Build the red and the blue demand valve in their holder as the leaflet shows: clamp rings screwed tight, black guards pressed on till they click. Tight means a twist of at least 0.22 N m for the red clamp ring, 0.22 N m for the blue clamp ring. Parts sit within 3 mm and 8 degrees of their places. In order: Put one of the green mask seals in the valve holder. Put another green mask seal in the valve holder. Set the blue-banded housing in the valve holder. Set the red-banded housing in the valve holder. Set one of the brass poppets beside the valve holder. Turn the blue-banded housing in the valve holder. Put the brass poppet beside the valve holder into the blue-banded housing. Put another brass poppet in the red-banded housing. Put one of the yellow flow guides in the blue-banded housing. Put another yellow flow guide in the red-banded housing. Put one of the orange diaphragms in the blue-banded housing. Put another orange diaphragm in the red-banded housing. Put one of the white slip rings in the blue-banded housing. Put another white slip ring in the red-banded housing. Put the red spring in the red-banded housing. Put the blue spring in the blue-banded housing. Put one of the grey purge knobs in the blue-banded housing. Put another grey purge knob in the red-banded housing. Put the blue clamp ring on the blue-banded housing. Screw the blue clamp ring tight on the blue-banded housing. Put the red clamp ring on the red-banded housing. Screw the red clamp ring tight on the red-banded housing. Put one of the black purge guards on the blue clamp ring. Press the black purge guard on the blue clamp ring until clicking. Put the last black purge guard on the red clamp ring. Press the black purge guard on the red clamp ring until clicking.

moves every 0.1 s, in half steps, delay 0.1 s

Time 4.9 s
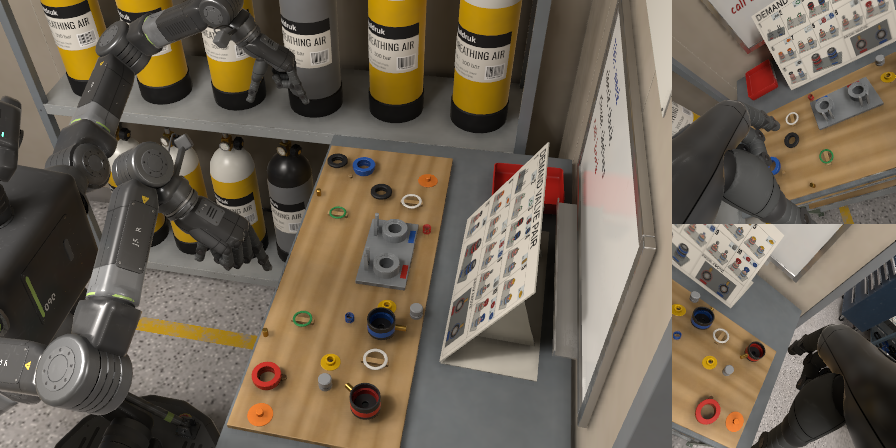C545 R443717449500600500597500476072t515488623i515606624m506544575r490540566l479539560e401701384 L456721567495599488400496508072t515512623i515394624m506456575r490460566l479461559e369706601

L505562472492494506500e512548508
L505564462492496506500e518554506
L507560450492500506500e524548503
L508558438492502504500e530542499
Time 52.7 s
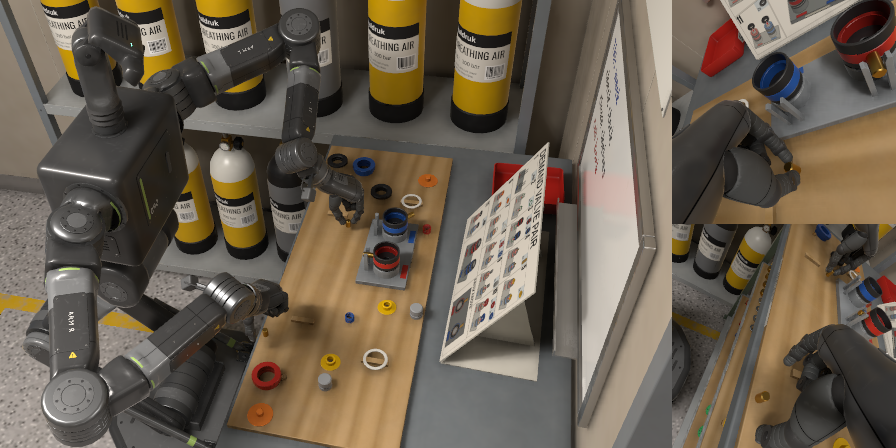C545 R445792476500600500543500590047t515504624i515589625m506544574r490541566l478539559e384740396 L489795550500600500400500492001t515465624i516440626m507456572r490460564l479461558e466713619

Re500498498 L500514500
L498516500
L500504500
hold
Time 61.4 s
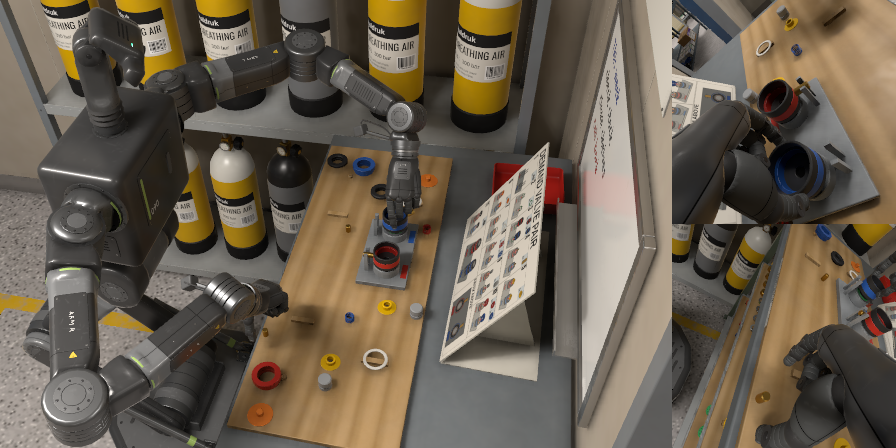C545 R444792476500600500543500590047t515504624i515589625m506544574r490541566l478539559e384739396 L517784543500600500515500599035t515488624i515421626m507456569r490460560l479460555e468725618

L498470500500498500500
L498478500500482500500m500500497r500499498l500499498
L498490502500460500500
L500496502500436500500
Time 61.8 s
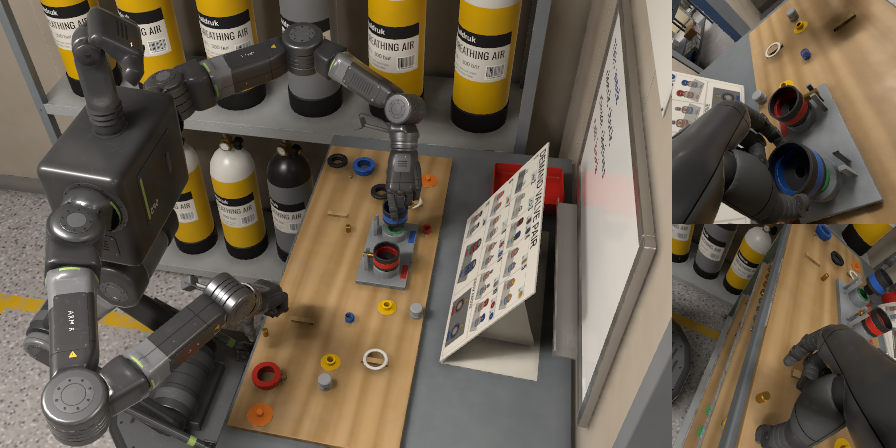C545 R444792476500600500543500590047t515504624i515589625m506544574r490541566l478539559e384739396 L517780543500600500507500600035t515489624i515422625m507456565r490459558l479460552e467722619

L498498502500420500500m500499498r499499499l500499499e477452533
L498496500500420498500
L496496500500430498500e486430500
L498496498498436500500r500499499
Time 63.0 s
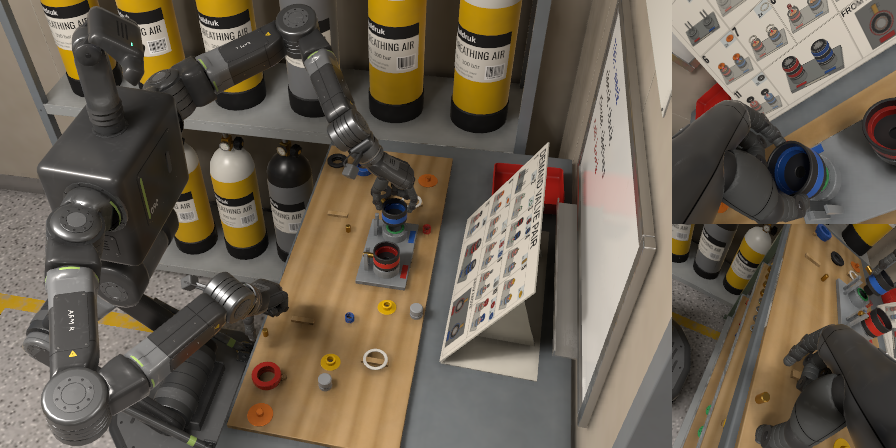C545 R445792476500600500543500590047t515504624i515589625m506544574r490541566l478539559e384739396 L517780543499600500400499508035t515489624i515422625m507455563r490458556l478458551e465710619

L498496500502398498500e528494413
L498498500502412500500
L498498502502444500500
L496498502
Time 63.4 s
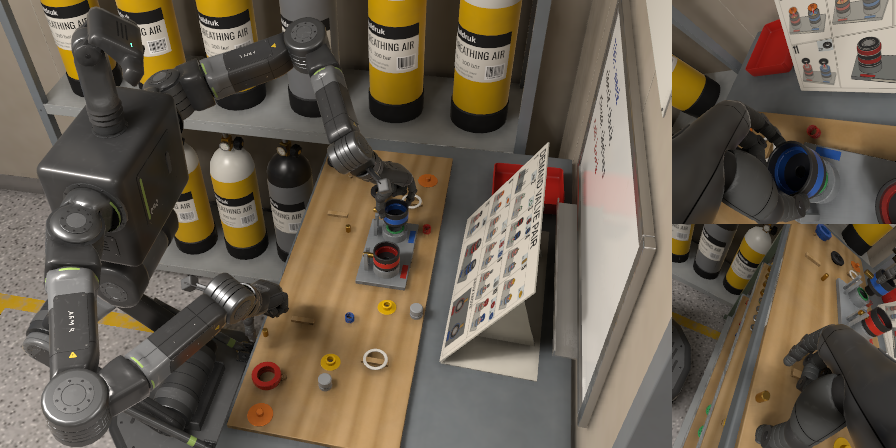C545 R445792476500600500543500590047t515504624i515589625m506544574r490541566l478539559e384739396 L517780542500600500416500445035t515489624i515422625m507455563r490458556l478458551e471710603

hold
hold
hold
L500502504
L500508504
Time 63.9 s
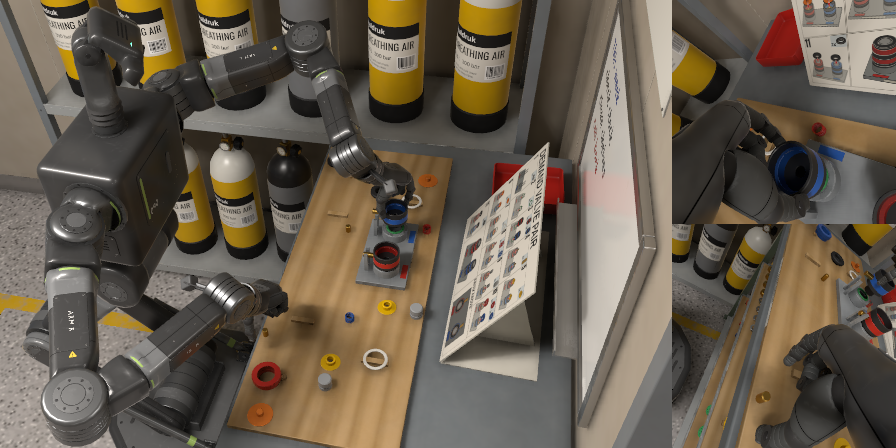C545 R444792476500600500543500590047t515504624i515589625m506544574r490541566l478539559e384739396 L517780543500600500419500441035t515489624i515422625m507455563r490458556l478458551e472711600

L500514506500502500500
L500518506
L498520504
L498520502
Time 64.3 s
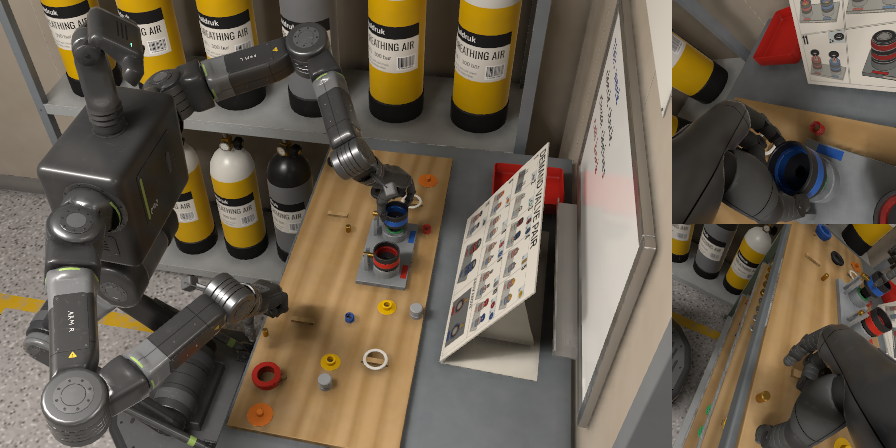C545 R444792476500600500543500590047t515504624i515589625m506544574r490541566l478539559e384739396 L517782543500600500419500442035t515489624i515422625m507455563r490458556l478458551e472712601

L498516500
L500514502
L500510502
L498506502
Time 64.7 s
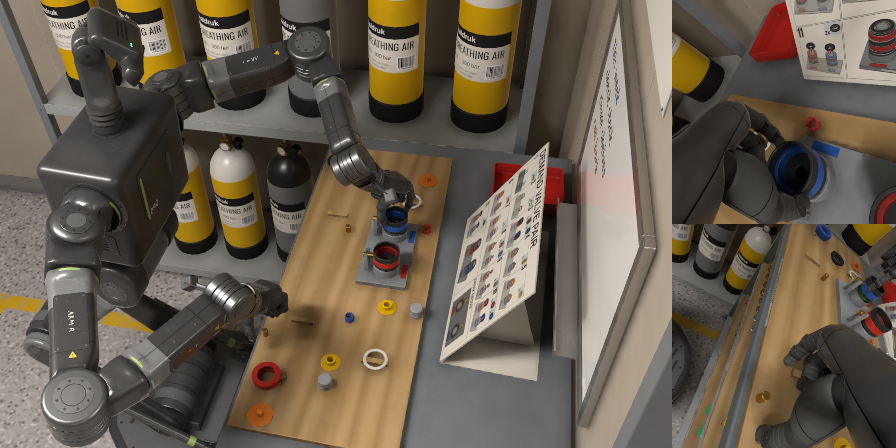C545 R444792476500600500543500590047t515504624i515589625m506544574r490541566l478539559e384739396 L517786543500600500419500442035t515489624i515422625m507455563r490458556l478458551e473714600

L498500502
hold
hold
Lt500494500i501506500
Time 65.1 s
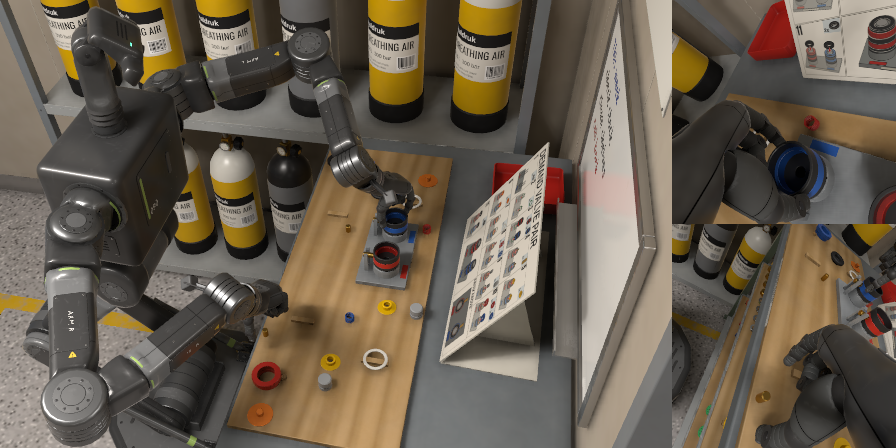C545 R444792476500600500543500590047t515504624i515589625m506544574r490541566l478539559e384739396 L517787543500600500419500442035t515489624i515422625m507455563r490458556l478458551e473715600

Lt500499500i500500501
Lt500501500i500499500
Lt500502500i500499500
Lt500502500i500498499
Lt500503500i500498500
Lt500507500i500491500m500501504r500500503l500500502
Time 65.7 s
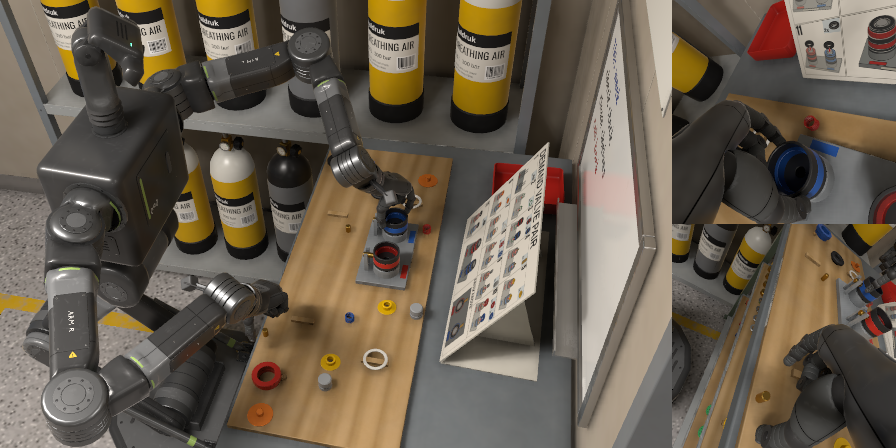C545 R444792476500600500543500590047t515504624i515589625m506544574r490541566l478539559e384739396 L517787543500600500419500442039t515491624i515419625m507455563r490458556l478458551e473715600

L498498502t500504500m500502507r500501504l500501503
Lm500502507r500503504l501502506
Lm500500506r500501505l500501504
L498496502m500499504l500500503
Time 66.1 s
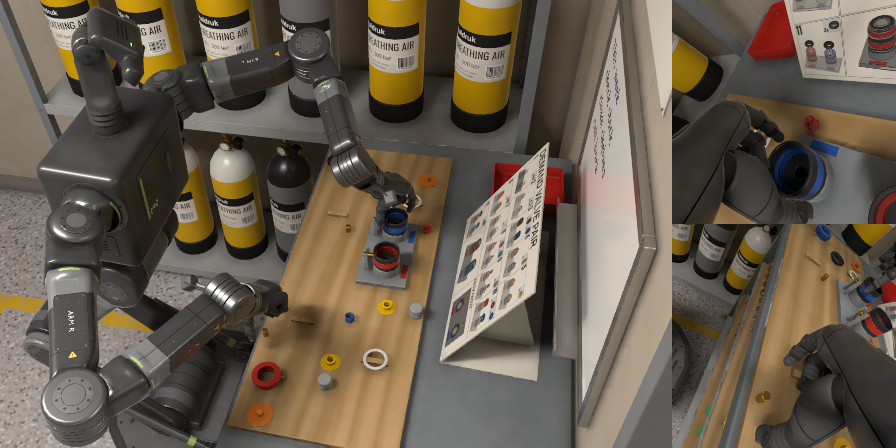C545 R444792476500600500543500590047t515504624i515589625m506544574r490541566l478539559e384739396 L517787543500600500419500442047t515496624i514411625m507457569r490459560l478460555e473715600

L498492502m500499503r500499503l500500502
L500482502r500500502e498486500
L500472502r500500502e496480504
L490466504500508500500l501500501
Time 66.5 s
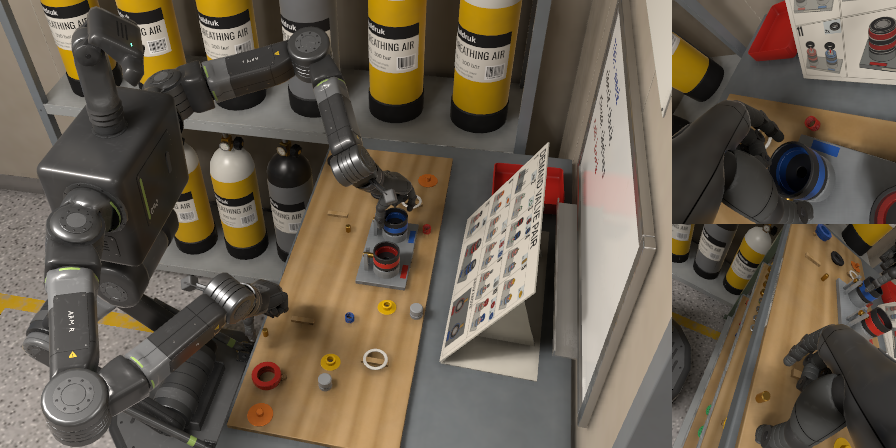C545 R444792476500600500543500590047t515504624i515589625m506544574r490541566l478539559e384739396 L517786543500600500419500442048t515496624i515411625m507456574r490459564l478460558e473714600

L472464507500520500500r500500501
L456472511500532500500l500501501
L446482515500538500500
L442494517500540502500
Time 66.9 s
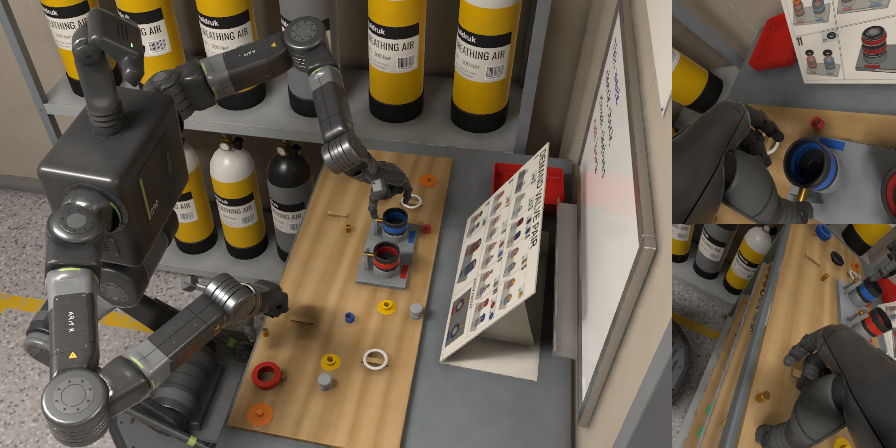C545 R444792476500600500543500590047t515504624i515589625m506544574r490541566l478539559e384739396 L513780544500600500412500452048t515496624i515411625m507456574r490459566l479460559e470710606

L440502517500540502500e479494551
L440510515500538500500l501500500e479496551
L440518515500538500500
L446524513498538500500
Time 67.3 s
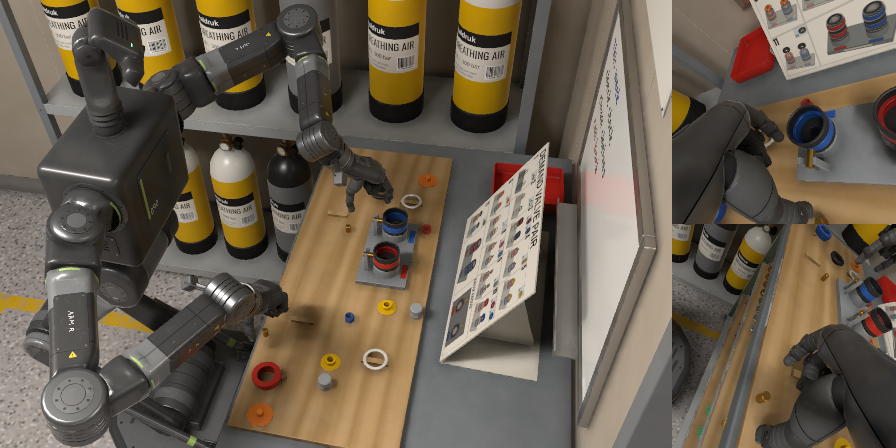C545 R444792476500600500543500590047t515504624i515589625m506544574r490541566l478539559e384739396 L501780547500600501402500478048t515496624i515411625m507456574r490459566l478461560e466709617

L452532513498538502500
L460538511500536502500
L472540507500534500500
L484534504500526500500
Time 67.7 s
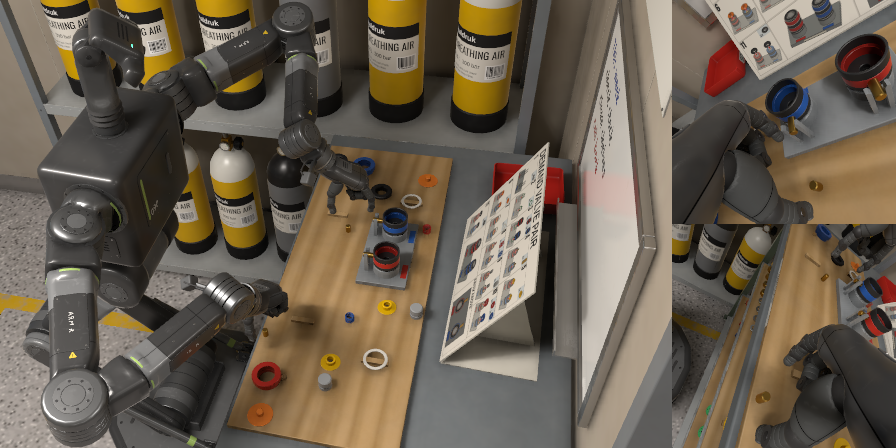C545 R444792476500600500543500590047t515504624i515589625m506544574r490541566l478539559e384740396 L491786549500600500400500504048t515496624i515411625m507456574r490459566l479461560e462713626

L492524502500518500500e494510514
L496514502e498500506
hold
hold
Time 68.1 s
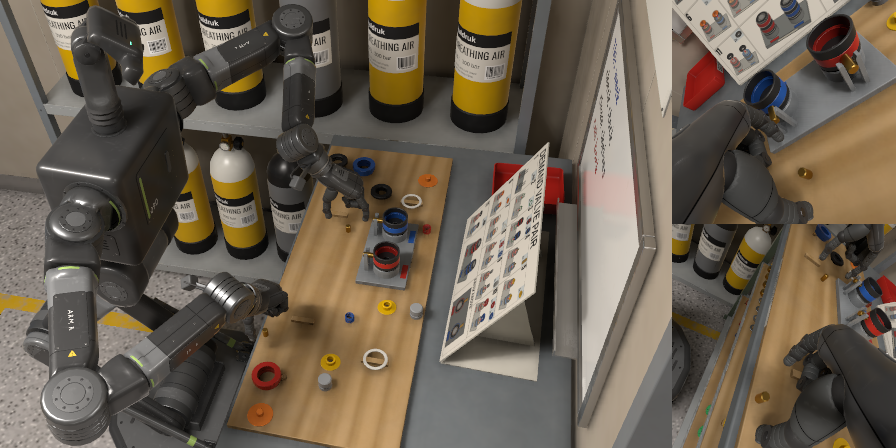C545 R445792476500600500543500590047t515504624i515589625m506544574r490541566l478539559e384739396 L489792550500600500402500518048t515496624i515411625m507456574r490459566l479461560e461715628

L500496500500500500500
L500498500
hold
hold
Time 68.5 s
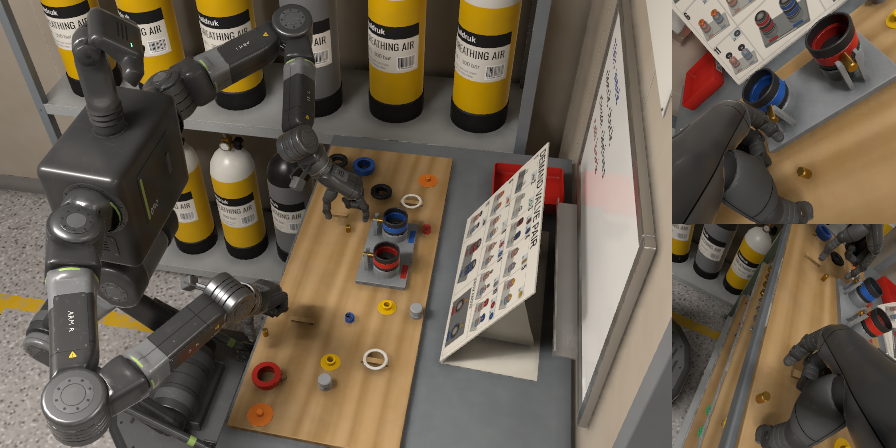C545 R444792476500600500543500590047t515504624i515589625m506544574r490541566l478539559e384739396 L489792550500600501402500518048t515496624i515411625m507456574r490459566l479461560e461715628

hold
L500504502t500495500i501505500
L500510502t500489500i501511500
L500518502t499489500i500512500
L500522502t500490500i500512500
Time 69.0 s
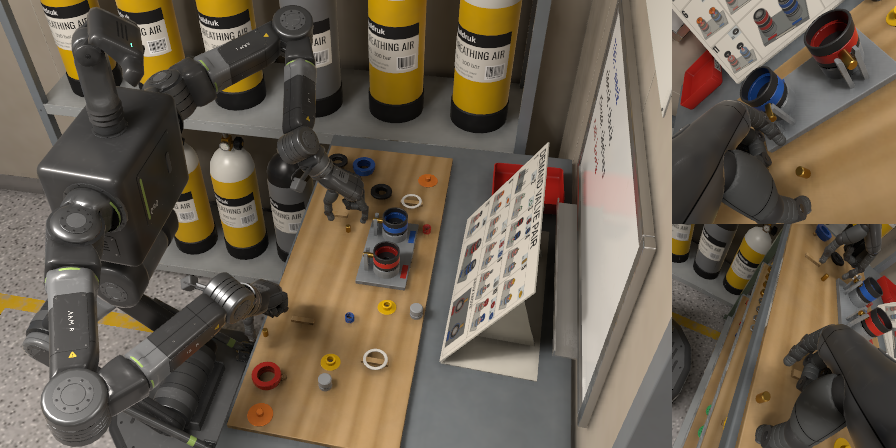C545 R444792476500600500543500590047t515504624i515589625m506544574r490541566l478539559e384739396 L489794550500600501402500518036t515489625i515419625m507456574r490459566l479461560e461716628

L498522502t500491500i500512500
L498518502t500491500i500505500
L498514500t500491500i500506500
L500510500t500498499i500505499
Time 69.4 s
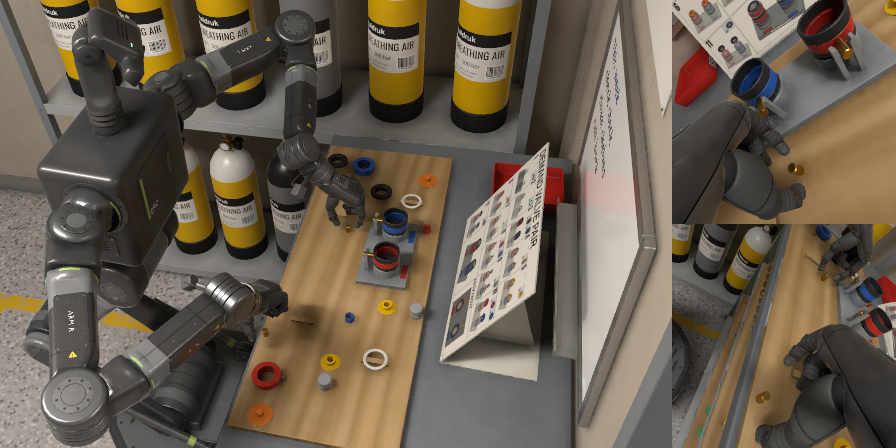C545 R444792476500600500543500590047t515504624i515589625m506544574r490541566l478539559e384739396 L489798550500600501402500518019t515477625i515430626m507456574r490459566l479461560e462718628

L500504500t500499500i500502500
Li500501500
Lt500495499i500505499m500500499r500500499l500500499
Lt500498500i500501500m500500501r500501500l500499500
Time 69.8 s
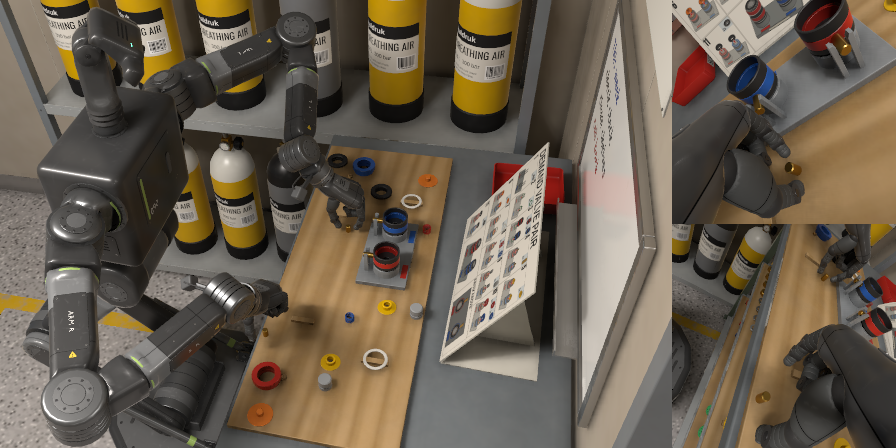C545 R444792476500600500543500590047t515504624i515589625m506544574r490541566l478539559e384739396 L489799550500600501402500518015t515475624i515434625m507456574r490459566l479461560e462719627

Lt500497500i500502500m499500500l500499500
Lt500500501i500500501m499500501r500500501l500500501
Lt500496500i500504500l500501500
Lt500495500i500505500
Lt500495500i500506500
